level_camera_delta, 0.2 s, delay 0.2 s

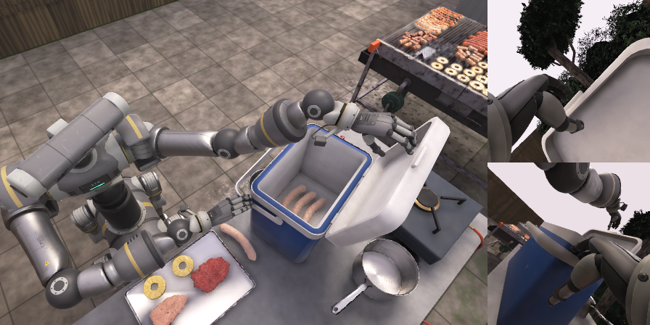R 5 839 426, 66 66 35, 58 -75 32, 81, tips 13 -11 103, 18 89 104, 4 90 105, -11 89 103, -24 88 86. L 355 506 402, 71 64 -29, -52 76 40, 51, tips 12 -7 105, 18 -72 105, 3 -70 104, -11 -74 103, -23 -73 92. Camera 1047, 2 81 58, 100 -3 0

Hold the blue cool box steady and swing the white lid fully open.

R466478479500501501500t500500500i500500500m500497501r501495501 L427512510499493504502t500500500i500500500m500499501r500501500l500500500
